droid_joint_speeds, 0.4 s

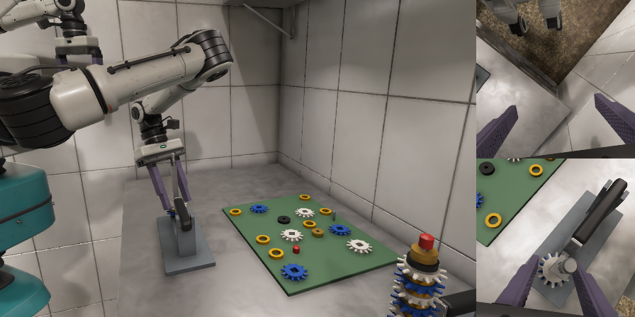R joints 110 32 -124 112 99 -88 1, 373 -246 928, -13 -40 -91, -95 31 0, 56. L joints 126 26 -94 87 122 -103 64, 427 107 1200, 0 0 -100, 0 100 0, 128. Torso joints 389. Base. Camera -247 -697 1272, 88 38 -29, 39 -92 -1

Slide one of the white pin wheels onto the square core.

[0.00, 0.00, 0.00, 0.00, 0.00, 0.00, 0.01, 0.48, 0.00, 0.00, 0.00, 0.00, 0.00, 0.00, 0.00, 0.00, 0.000, 0.000, 0.000, 0.000]
